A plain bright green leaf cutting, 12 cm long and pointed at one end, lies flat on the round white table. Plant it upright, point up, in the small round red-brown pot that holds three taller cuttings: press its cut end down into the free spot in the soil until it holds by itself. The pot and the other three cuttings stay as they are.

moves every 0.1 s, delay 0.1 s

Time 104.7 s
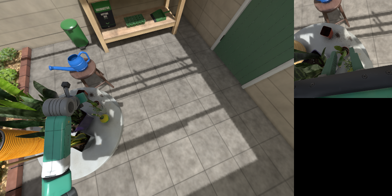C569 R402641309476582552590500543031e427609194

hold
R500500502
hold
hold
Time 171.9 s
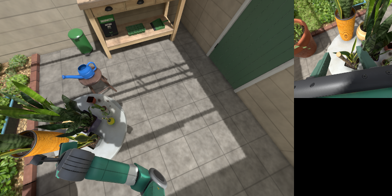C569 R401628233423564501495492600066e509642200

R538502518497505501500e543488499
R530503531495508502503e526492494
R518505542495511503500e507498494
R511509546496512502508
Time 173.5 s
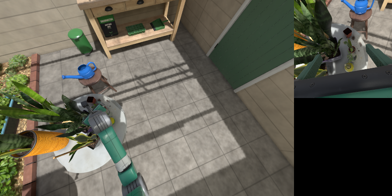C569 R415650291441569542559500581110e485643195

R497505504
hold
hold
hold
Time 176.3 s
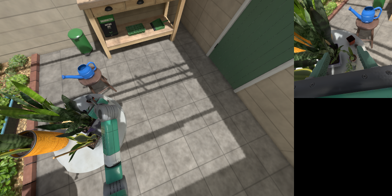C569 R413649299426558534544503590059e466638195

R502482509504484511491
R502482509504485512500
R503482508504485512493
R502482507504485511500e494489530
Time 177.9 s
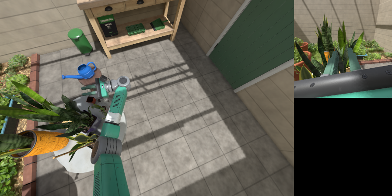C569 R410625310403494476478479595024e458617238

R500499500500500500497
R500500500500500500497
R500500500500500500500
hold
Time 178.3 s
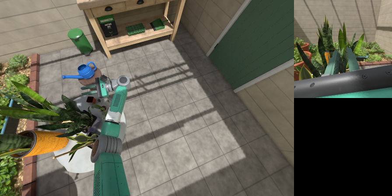C569 R410625310403493475477478595021e458616240

hold
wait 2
R500502500e502504500
R500506500e502507500
R500511500e501511500
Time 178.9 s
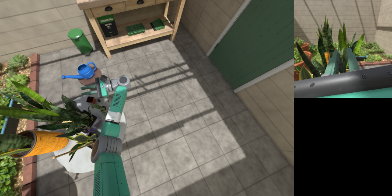C569 R410624310403493475477479595021e458617239

R500514500e500515500
R500518500e500519500
R500522500e500521500
R500525500e501522501
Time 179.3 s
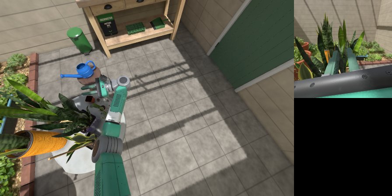C569 R410625310403493475477479595021e459618239

R500527500e502522501
R500524501e501521501
R500521500e500521500
R500520500e500521500
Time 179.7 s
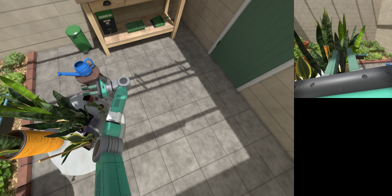C569 R410626310403493475477479595021e459618240

R500521500e500521500
R500522500e500521500
R500521500e500521500
R500519500e500521500
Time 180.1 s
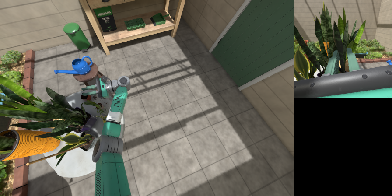C569 R410626310403493475477479595021e459617240

R500521500e500521500
R500521500e500521500
R500520500e500520500
R500520500e500520500
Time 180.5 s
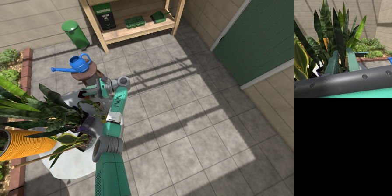C569 R410626310403493475477479595021e459618240

R500520500e500520500
R500519500e499520500
R500521500e500521500
R500521500e500521500
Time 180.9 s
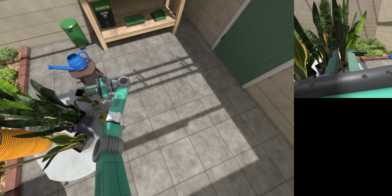C569 R410626310403493475477479595021e459617240

R500521500e500521500
R500521500e500521500
R500520500e500520500
R500520500e500520500
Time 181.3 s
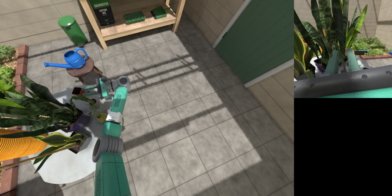C569 R410626310403493475477479595021e459618240

R500520500e500521500
R500521500e500521500
R500521500e500521500
R500520500e500521500
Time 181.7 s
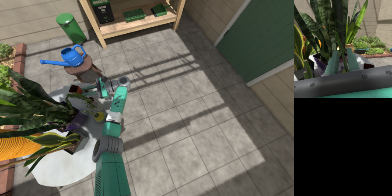C569 R410626310403493475477479595021e459617240

R500520500e500521500
R500520500e500521500
R500519500e499520500
R500516500e498520500
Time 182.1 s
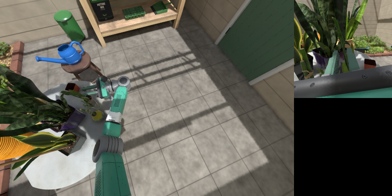C569 R410626310403493475477479595021e459617240

R500512500e498517500
R500508500e499511500
hold
hold
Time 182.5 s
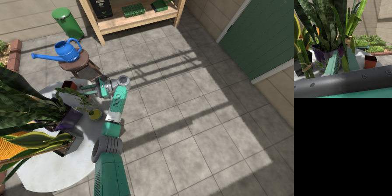C569 R410624310403493475477479595021e458617239

hold
hold
R496502499500500500479
R492502497
R488503495
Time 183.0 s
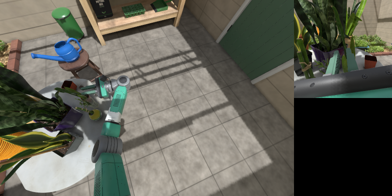C569 R409625310403493475477479595006e458617239

R486504494
R486504494
R486504495
R487504496
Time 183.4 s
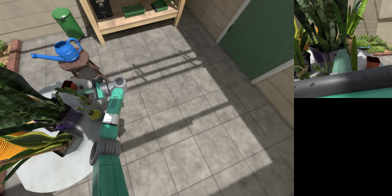C569 R404626308403493475477479595000e456617237

R489503496
R492502497
R495502498
hold
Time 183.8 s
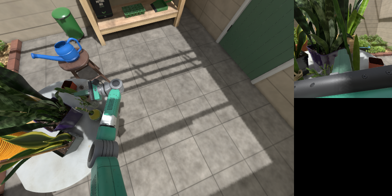C569 R399627306403493475477479595000e455617236

R500501500
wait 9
R500501500
R500502500
R500503500
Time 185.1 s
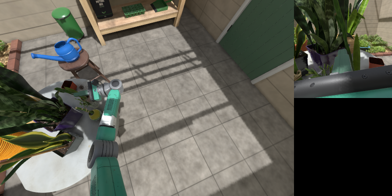C569 R399628306403493475477479595000e454617235

hold
hold
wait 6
R500501500
hold
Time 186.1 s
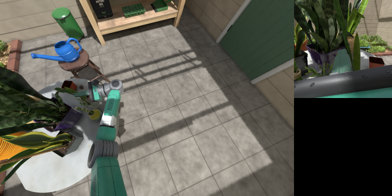C569 R399628306403493475477479595000e455617235

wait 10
R500501499
hold
hold
hold
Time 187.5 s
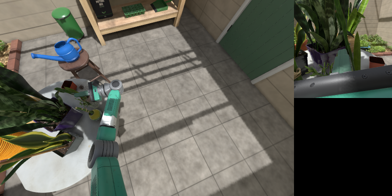C569 R399629306403493475477479595000e455618235

hold
hold
hold
hold
hold
hold
hold
hold
hold
R500501500
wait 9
R500500500
hold
hold
hold
hold
hold
hold
R500499500
hold
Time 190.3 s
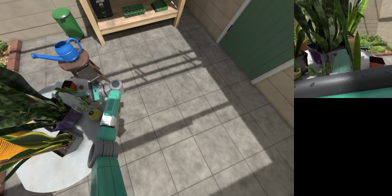C569 R399629306403493475477479595000e455617235

hold
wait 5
R500499499
hold
hold
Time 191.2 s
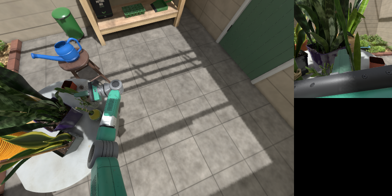C569 R399628306403493475477479595000e454618235

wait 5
R501499501
R502498501
R503497501
R505496501
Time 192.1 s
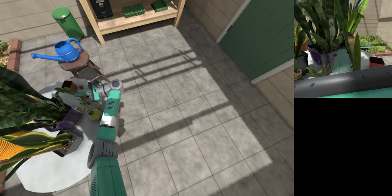C569 R399628306403493475477479595000e454617235

R508496503
R511496504e506502503
R513496505
R515496505500500500511
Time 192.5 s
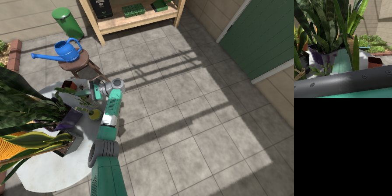C569 R402626307403493475477479595000e456618236

R515496506
R514497507500500500522
R511498506
R508499504
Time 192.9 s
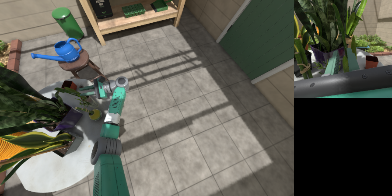C569 R408625309403493475477479595022e458617238

R503499502
hold
R500500500
hold
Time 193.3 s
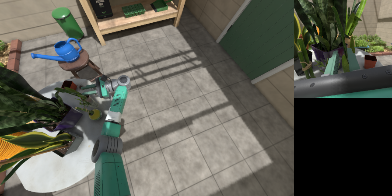C569 R410624310403493475477479595022e459617240

hold
R494501498500500500478
R489503496
R486504495
R485504495
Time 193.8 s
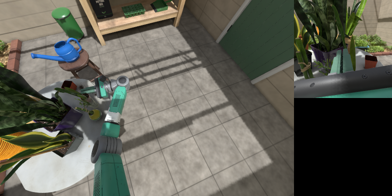C569 R408625310403493475477479595000e458617239

R486503495
R486503495
R488503495
R489503496
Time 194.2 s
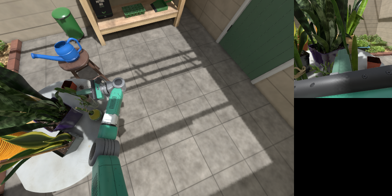C569 R402626308403493475477479595000e455617237

R492503497
R495503498
hold
R500502500
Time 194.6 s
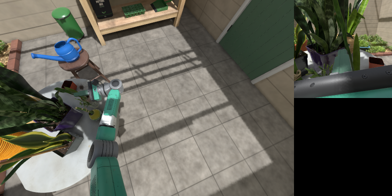C569 R399628306403493475477479595000e454617235

hold
hold
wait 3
R500501500
hold
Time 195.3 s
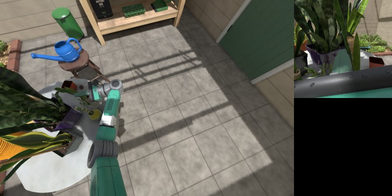C569 R399628306403493475477479595000e454617235

hold
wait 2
Re502503499
hold
hold
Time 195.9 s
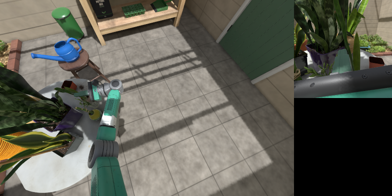C569 R398628306403493475477479595000e455617235

hold
hold
hold
hold
hold
hold
hold
R500501500
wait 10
R500499500
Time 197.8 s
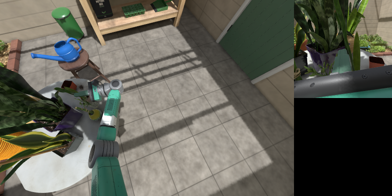C569 R399628306403493475477479595000e455618235

R500498500
hold
hold
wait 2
R500498500e501497500
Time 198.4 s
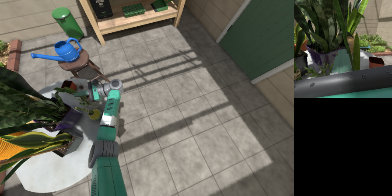C569 R399628306403493475477479595000e455618235

R500497500e501496500
R500498500
hold
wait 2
R501499499
